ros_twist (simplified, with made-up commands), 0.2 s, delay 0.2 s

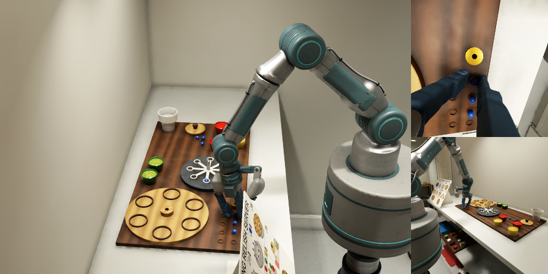R 465 190 888, -20 3 -98, -97 16 20, 23. Base. Camera 414 1546 2026, 10 -84 -53, -99 -11 0

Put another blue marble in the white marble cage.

twist: {linear: {x: 0.000, y: 0.000, z: 0.000}, angular: {x: 0.00, y: 0.00, z: 0.00}}
gripper: {position: 0.009}
cmd_vel: {linear: {x: 0.000, y: 0.000}, angular: {z: 0.00}}
